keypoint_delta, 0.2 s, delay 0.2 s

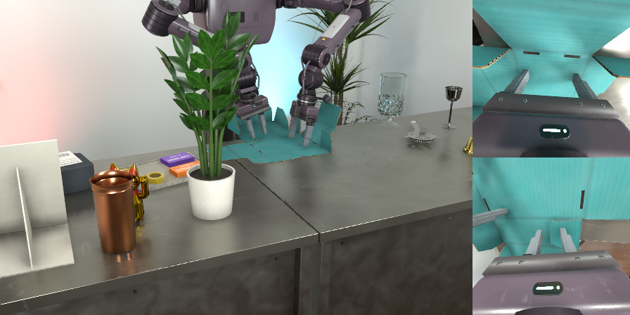R 70 578 1770, 22 97 9, -89 24 -39, 35. L 208 587 1724, -18 98 -7, 38 0 -92, 90. Base. Camera 603, 0 36 93, 100 1 0

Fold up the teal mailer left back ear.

R496454497529495514457509483 L501508500502499496497500504 B500500500
